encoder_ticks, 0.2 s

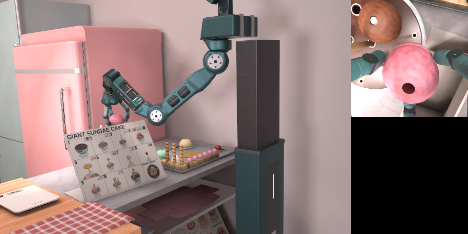R joints -29 44 94 -44 -103 -158, 566 147 269, 7 -25 -97, -93 34 -16, 72, tips 0 -44 152, 38 22 152, -38 22 152. Torso joints 751. Base. Camera -756 1314 563, 62 -76 -16, -78 -63 -4
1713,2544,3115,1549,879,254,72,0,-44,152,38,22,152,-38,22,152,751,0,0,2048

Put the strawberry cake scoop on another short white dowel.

1692,2595,3020,1533,907,333,57,0,-40,152,35,19,151,-34,20,151,751,0,0,2048
